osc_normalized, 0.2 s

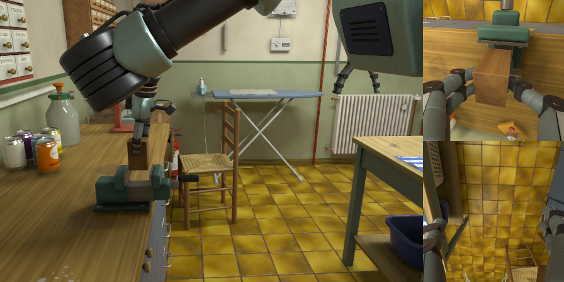R 656 -236 1162, 0 0 -100, 0 100 0, 126, tips 0 -75 146, 12 74 147, -12 74 147. L 454 501 1051, 22 16 -96, -97 12 -20, 34, tips 0 26 144, 12 -26 146, -12 -26 146. Camera -419 437 1315, 95 -14 -28, -15 -99 1

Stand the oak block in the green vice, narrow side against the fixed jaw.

[0.000, 0.000, 0.000, 0.000, 0.000, 0.000, -1.00, 0.000, 0.000, 0.000, 0.000, 0.000, 0.000, 0.000, 0.000, 0.000, -0.002, 0.007, -0.115, 0.000, 0.000, 0.000, 0.69, 0.000, 0.000, 0.000, 0.000, 0.000, 0.000, 0.000, 0.000, 0.000]
